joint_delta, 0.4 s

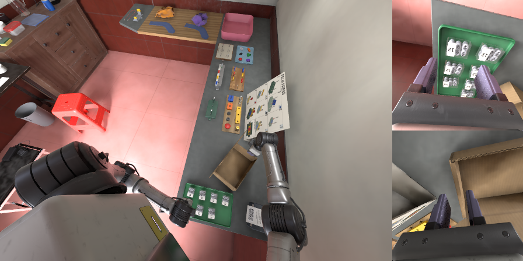R joints 52 -1 -64 44 45 -79 -56, 596 -15 900, 0 0 -100, -99 -11 0, 30. L joints -9 20 -68 122 -3 -96 14, 115 19 877, 4 -6 -100, 82 57 0, 68. Torso joints 523. Base. Camera 201 45 1650, 29 31 -90, 74 -67 0

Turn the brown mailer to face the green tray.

R503507499519503488508500 L501499499513500485501500 T479 B500500500
